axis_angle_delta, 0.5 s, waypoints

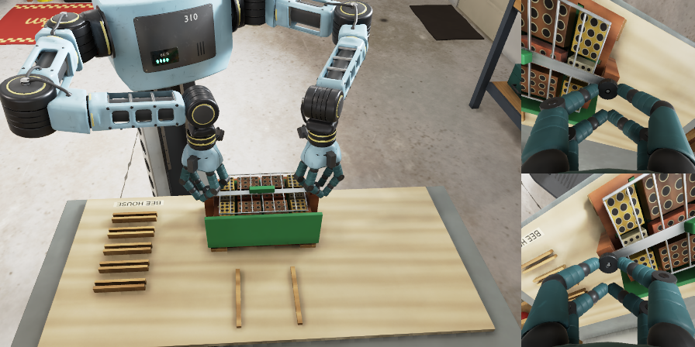R 425 -77 989, 7 -8 -99, 77 64 0, 19, tips 19 -17 130, 19 18 130, -19 6 127, -19 -7 127. L 537 164 988, 10 -1 -99, 4 100 0, 18, tips 19 17 130, 19 -18 130, -19 -6 126, -19 6 126. Base. Camera 1101 -291 1681, -65 35 -67, 47 88 0

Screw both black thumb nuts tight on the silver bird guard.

right position: -2.0 -0.3 0.0; rotation: 0.00 0.00 -1.00 66.6; gripper: 0.6; thumb: 0.0 0.1 0.0; index: 0.0 -0.3 -0.1; middle: 0.0 0.9 0.3; ring: 0.0 -0.9 0.3
left position: -1.3 -1.8 0.0; rotation: 0.00 0.00 -1.00 70.6; gripper: 0.3; thumb: 0.0 -0.3 0.0; index: 0.0 0.6 -0.2; middle: 0.0 -0.7 0.3; ring: 0.0 0.7 0.3
base: 0.0 0.0 0.0
